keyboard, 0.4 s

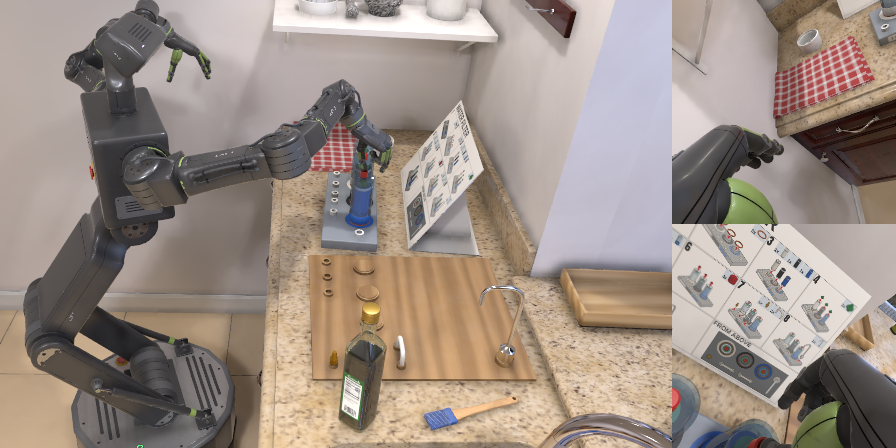R 154 819 1456, 0 100 1, 100 0 -10, 17, tips 15 24 124, 15 70 126, 6 43 74, -10 40 66, -21 39 60. L -403 772 1867, 0 100 -1, -92 0 -40, 96, tips 15 12 123, 21 -106 124, 4 -106 125, -13 -107 122, -28 -104 102. Base. Camera 1022, 4 57 82, 100 -7 0

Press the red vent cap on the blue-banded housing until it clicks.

R> a1 f8 L> a1
